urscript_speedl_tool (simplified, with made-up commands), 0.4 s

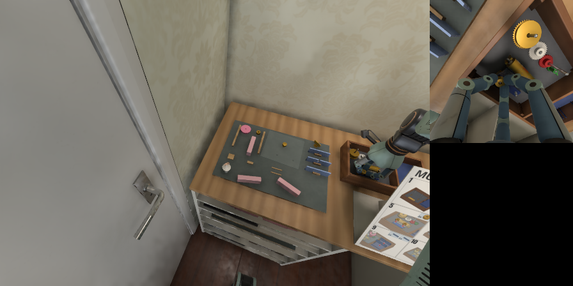R 546 644 329, 1 100 0, 99 -1 -11, 12, tips 0 -16 147, 11 7 146, -7 11 146. Base. Camera 699, 0 82 57, 100 0 0

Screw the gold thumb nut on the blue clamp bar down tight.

speedl(in_tool([0.000, 0.000, -0.001, 0.01, 0.00, -0.03]), a=5)
rq_move(255)
set_thumb([0.000, -0.002, 0.002])
set_index([0.003, 0.002, 0.002])
set_middle([0.000, 0.008, 0.002])
set_base([0.000, 0.000, 0.000])
